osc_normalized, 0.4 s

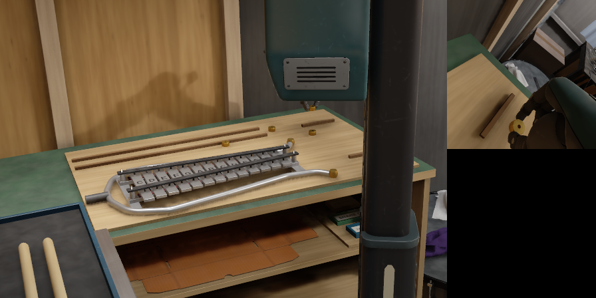R 79 -767 83, -2 -2 -100, -76 -65 3, 8, tips 15 30 124, 15 62 125, 7 44 65, -10 41 58, -21 41 53. Base. Camera -10 1125 692, 18 -91 -37, -98 -17 -5

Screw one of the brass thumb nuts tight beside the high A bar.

[0.016, 0.236, 0.084, -0.004, 0.001, 0.764, 1.00, 0.002, 0.036, -0.009, 0.009, -0.044, -0.015, 0.001, 0.008, -0.016, -0.002, 0.011, -0.011, -0.003, 0.008, -0.008, 0.000, 0.000, 0.000]
